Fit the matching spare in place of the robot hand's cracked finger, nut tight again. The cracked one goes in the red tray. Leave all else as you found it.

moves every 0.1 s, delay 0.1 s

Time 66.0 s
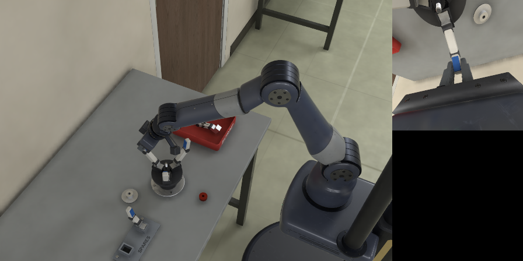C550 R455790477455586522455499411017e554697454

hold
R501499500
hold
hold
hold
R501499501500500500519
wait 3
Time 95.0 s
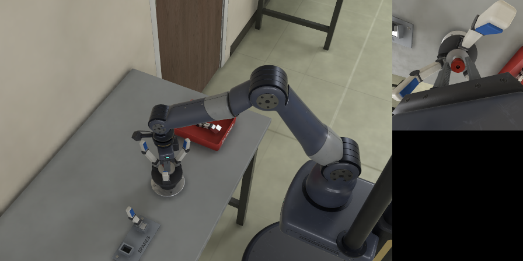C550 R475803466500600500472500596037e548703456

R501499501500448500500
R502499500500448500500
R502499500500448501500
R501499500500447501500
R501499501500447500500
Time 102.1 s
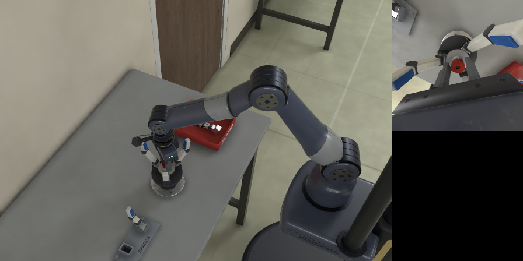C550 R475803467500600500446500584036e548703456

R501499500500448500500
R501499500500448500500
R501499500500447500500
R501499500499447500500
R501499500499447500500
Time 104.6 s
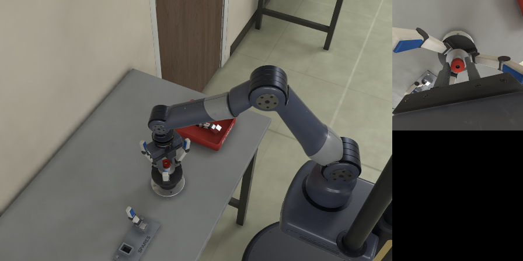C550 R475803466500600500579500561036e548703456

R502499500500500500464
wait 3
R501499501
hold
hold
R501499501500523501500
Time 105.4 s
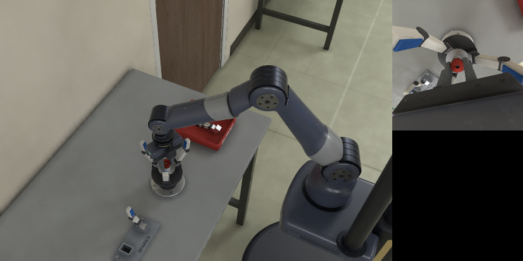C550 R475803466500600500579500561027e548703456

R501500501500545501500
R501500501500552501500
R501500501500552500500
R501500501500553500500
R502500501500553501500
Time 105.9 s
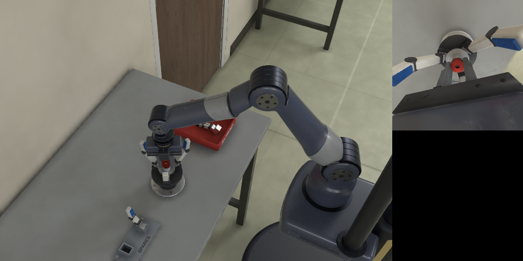C550 R475803466500600500600500492027e548703456

R502500501500553501500
R502500501500553500500
R502500501500552500500
R502500501500553500500
R502500501500553500500
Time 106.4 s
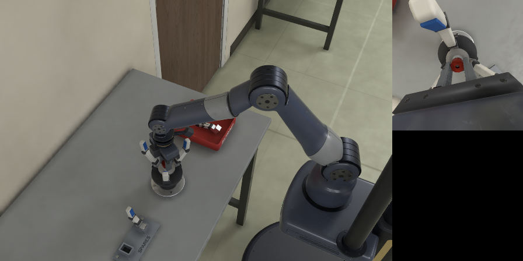C550 R475803466499600500547500412027e548703456

R502500500500553500500
R503500500500553500500
R503500500500554500500
R503500500500553500500
R502500500500552500500
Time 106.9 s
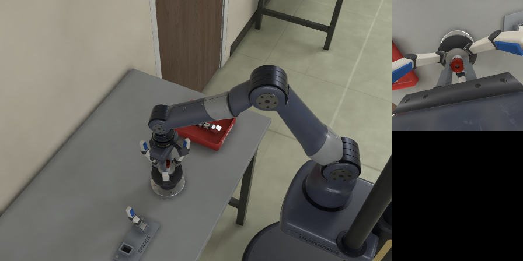C550 R475803467499600500450500414027e548703456

R502500500500552500500
R502500499500552500500
R502500499500552500500
R502500499500553500500
R502500499500552500500
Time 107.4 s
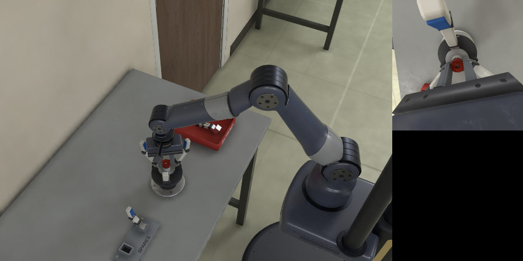C550 R475803467499600501400499506027e548702456

R502500499500552500500
R501500499500553500500
R501500499500552500500
R501500499500552500500
R501500499500550500500
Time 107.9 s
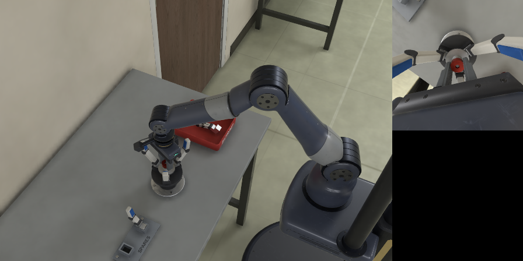C550 R475803467499600501443499582027e548703456

R501500500500531500500
hold
R501500500500502500500
hold
hold
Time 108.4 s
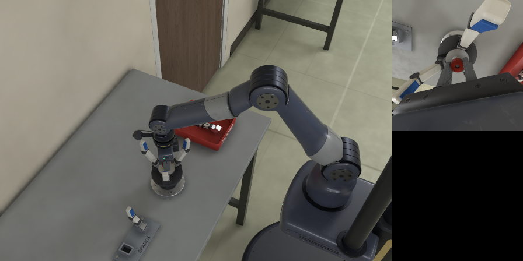C550 R475803467499600501487499599027e548703456

R501500500500499500510
R501500500500499500509
hold
hold
R501498500500497500500
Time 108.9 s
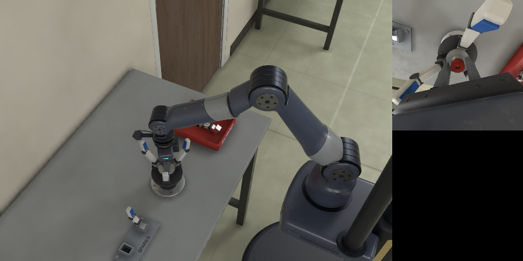C550 R475804467500600501486499599036e548703456

R501499500500478500500
R501499500499458500500
R501499501499449500500
R501499501500448500500
R501499500500447500500
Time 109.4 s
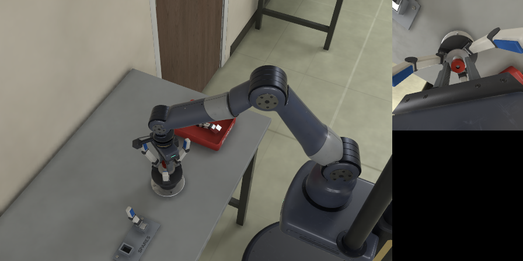C550 R475803467500600500438500579036e548703456

R501499500500447500500
R501499501500448501500
R501499500500447500500
R502499500500448500500
R501500500499447500500
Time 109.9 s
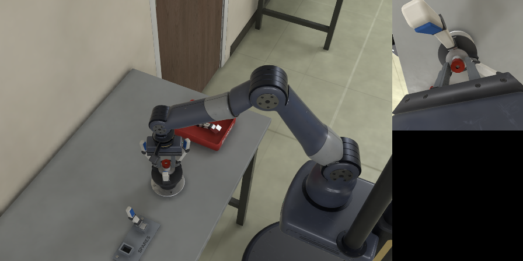C550 R475803467499600501400499490036e548703456

R501499501500448500500
R501499501500447500500
R502499500500447500500
R501499500500447500500
R501499500500448500500
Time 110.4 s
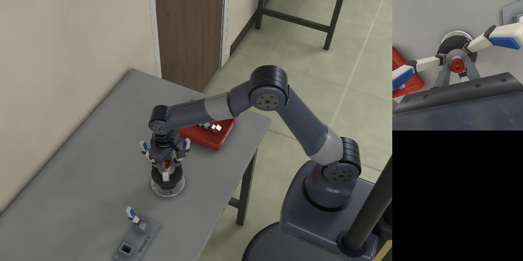C550 R475803467499600500456500410036e548703456

R501499500500447500500
R502499501500448500500
R501499501500447500500
R501500500500448500500
R501500500500448500500
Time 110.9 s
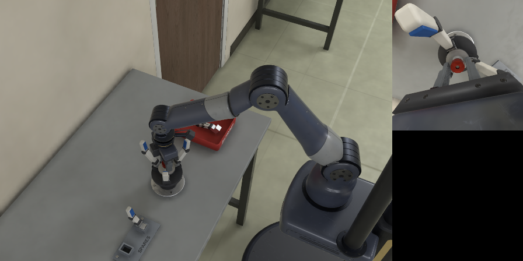C550 R475803467499600500552501415036e548703456

R502499500500447500500
R501499501500448500500
R501499500500448500500
R501499500500448500500
R502499500500447500500
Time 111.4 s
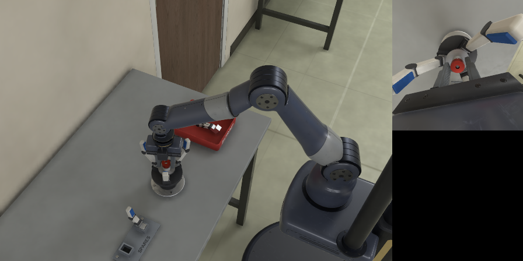C550 R475803467500600500600500498036e548703456

R501499501500451500500
R501499501500470500500
R501499500500490501500
hold
R501499500500500500464
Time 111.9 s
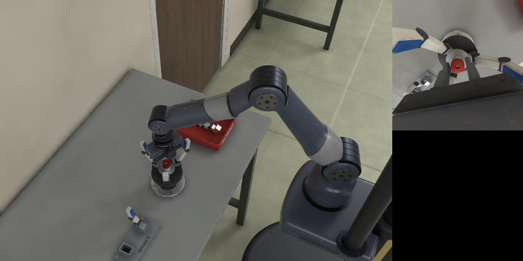C550 R475803467499600500579500561036e548703456

hold
hold
hold
hold
hold
R501499500499522500500
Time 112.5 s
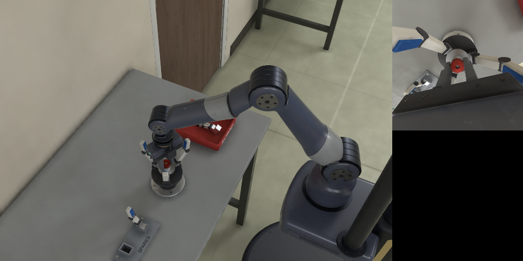C550 R475803467500600501579500561029e548703456

R501500500499545500500
R501500500500551500500
R501500501500552500500
R501500501500552500500
R502500501500552500500
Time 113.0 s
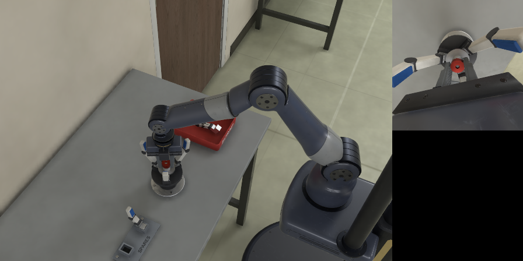C550 R475803466500600500600500493029e547703456

R502500500500553500500
R502500500500553500500
R502500500500552500500
R502500500501551500500
R502500500500552500500
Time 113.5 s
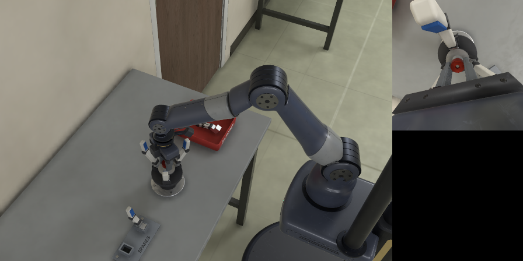C550 R475803467499600500548500412029e548703456

R502500500500552500500
R502500500500553500500
R502500500500552500500
R502500500500552500500
R502500500500552500500
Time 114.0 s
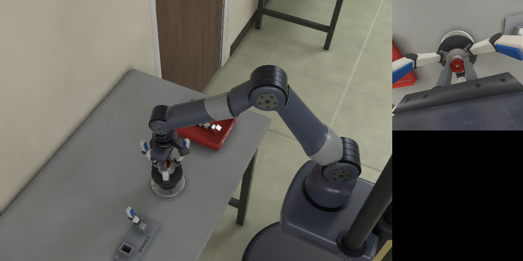C550 R475803467499600500453500412029e548703456

R502500500500551500500
R502500500500551500500
R502500500500542500500
R502500500500530500500
R502500500500522500500
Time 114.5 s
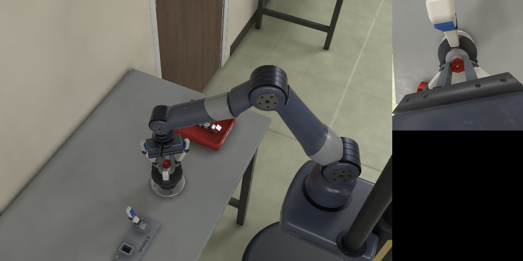C550 R475803467499600501401499485029e548703456

R502500500500518500500
R502500500500516500500
R502500499500515500500
R502500499500512500500
R502500500500508500500
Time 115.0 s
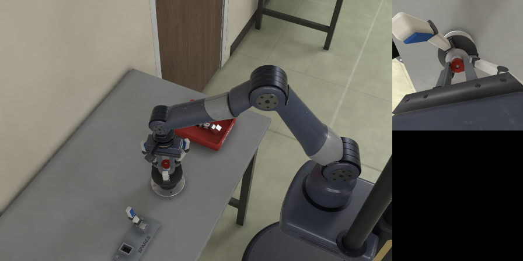C550 R475803467499600501402499522029e548703456

R501499500500497500500
hold
hold
hold
hold
R501499500500499500512
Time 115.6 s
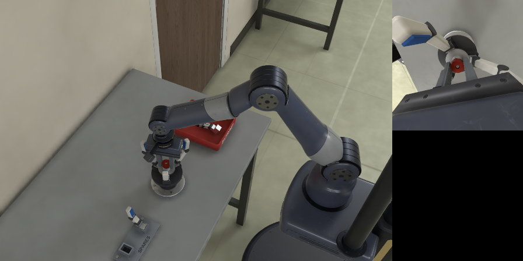C550 R475803467499600501402499521028e548703456

hold
hold
hold
R501495501
R501487501
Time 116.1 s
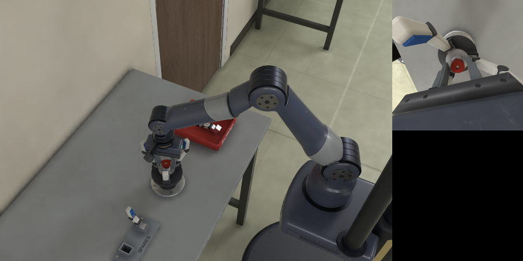C550 R475803467499600501402499520040e548703456

R501476501500500501520
R502466500
R502458500
R501453500
R501452501
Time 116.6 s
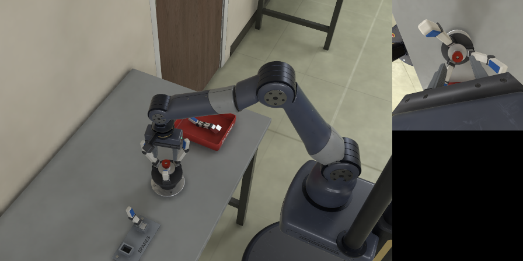C550 R475786467499600501402498520060e554697455

R501454501
R501462500
R501474500
R501485500
R501494501
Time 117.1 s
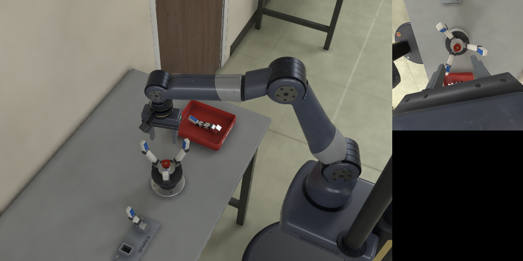C550 R475767467499600501402498520060e558694454

hold
hold
R501499500
hold
hold
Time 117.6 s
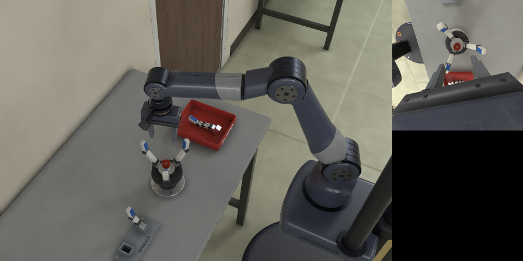C550 R475766467499600501402499520060e558694454

hold
hold
hold
hold
